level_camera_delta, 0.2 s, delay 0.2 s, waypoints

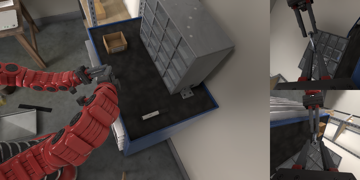R -53 534 326, 1 57 82, -30 -78 55, 30. L -79 586 380, 88 -47 5, 45 82 -35, 12. Camera 699, 7 90 43, 100 -8 0

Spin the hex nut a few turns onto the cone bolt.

R499501498496483510500 L500500500500500500488
